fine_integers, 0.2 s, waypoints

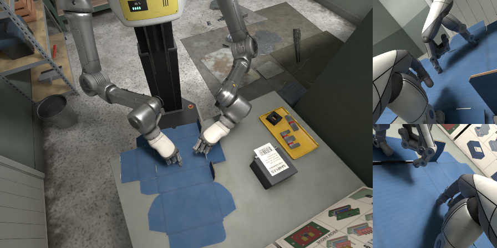R 594 -44 16, 2 1 -100, 85 53 2, 70, tips 9 -10 132, 17 105 136, 7 47 80, -11 44 71. L 597 91 26, 17 -30 -94, -46 82 -35, 29, tips 15 -20 122, 16 -83 124, 7 -47 80, -11 -44 71. Base. Camera 896 -21 766, -51 9 -86, 22 97 -3
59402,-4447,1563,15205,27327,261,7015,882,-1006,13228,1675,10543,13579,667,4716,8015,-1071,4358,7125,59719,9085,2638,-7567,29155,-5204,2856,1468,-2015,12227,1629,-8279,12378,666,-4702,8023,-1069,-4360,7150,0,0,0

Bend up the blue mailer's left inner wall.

59276,-4506,999,15220,27365,183,5565,974,-549,13342,1739,9762,13768,711,4694,7980,-1073,4357,7115,59758,9154,2536,-7573,29148,-5206,3154,1368,-1719,12231,1653,-8305,12327,666,-4704,7962,-1069,-4406,7122,-12,15,-1
